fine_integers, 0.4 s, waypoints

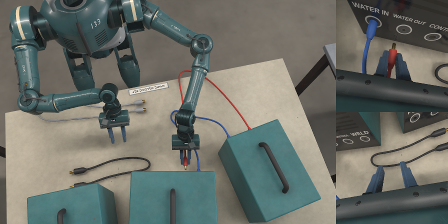R 533 52 171, 62 -6 -78, -9 -100 0, 36. L 659 302 78, 65 -13 -75, -20 -98 -1, 16. Base. Camera 899 196 1323, -35 6 -93, 21 98 -2
53341,5238,17089,29347,-1384,10256,3622,65925,30181,7835,28651,-2966,10772,1619,0,0,0

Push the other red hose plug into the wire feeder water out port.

53330,5236,17089,29347,-1384,10256,3622,67649,28633,7930,28542,-2929,10904,0,3,16,1
